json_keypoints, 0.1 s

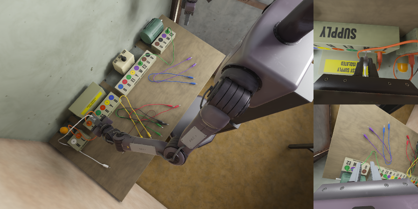R 425 -204 1091, -14 21 -97, -43 87 25, 24. L 537 528 902, 86 -3 -50, 3 100 1, 12. Base. Camera 172 487 1939, 11 -23 -97, -80 -59 5
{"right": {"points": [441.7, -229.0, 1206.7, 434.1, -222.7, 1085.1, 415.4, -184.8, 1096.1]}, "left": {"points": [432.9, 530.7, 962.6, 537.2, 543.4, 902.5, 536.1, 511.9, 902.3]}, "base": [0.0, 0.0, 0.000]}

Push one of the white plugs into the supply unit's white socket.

{"right": {"points": [442.6, -227.7, 1206.9, 435.0, -221.5, 1085.3, 416.3, -183.6, 1096.3]}, "left": {"points": [436.9, 530.9, 976.8, 539.3, 537.8, 913.8, 538.6, 517.8, 913.7]}, "base": [-0.1, 0.2, 0.000]}
